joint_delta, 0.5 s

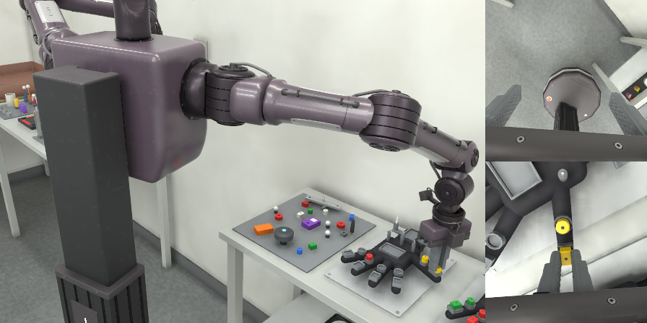R joints 85 85 -114 69 -62 10 27, 352 -637 70, 0 0 -100, 76 -65 0, 12. L joints 146 54 -140 117 -76 27 166, 424 285 315, 0 0 -100, 39 -92 0, 110. Torso joints 799. Base. Camera -679 -684 747, 79 45 -41, 50 -87 1

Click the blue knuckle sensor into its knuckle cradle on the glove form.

R501500501500497500498515 L499499500500501500501500 B500500500
